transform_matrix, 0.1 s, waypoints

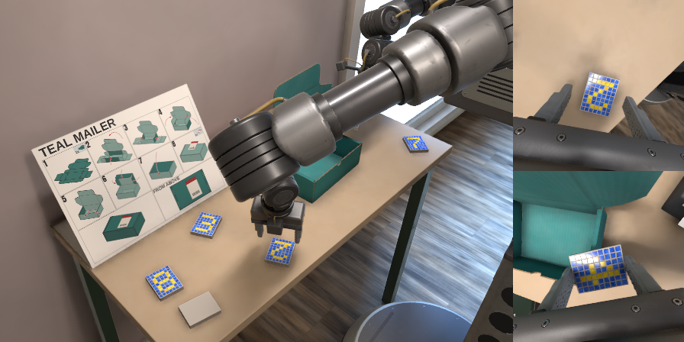R 455 -103 123, 17 21 -96, 38 -91 -13, 73. L 362 342 61, 12 -24 -96, -89 -46 0, 77. Camera -104 973 875, 51 -60 -62, -76 -65 0
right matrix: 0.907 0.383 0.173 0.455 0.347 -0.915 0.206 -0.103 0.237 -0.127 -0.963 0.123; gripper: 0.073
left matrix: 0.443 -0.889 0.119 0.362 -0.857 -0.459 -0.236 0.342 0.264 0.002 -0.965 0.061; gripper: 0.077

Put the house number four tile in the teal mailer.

right matrix: 0.876 0.442 0.194 0.463 0.409 -0.893 0.190 -0.039 0.257 -0.087 -0.962 0.128; gripper: 0.063
left matrix: 0.449 -0.885 0.121 0.362 -0.854 -0.465 -0.233 0.342 0.263 0.001 -0.965 0.061
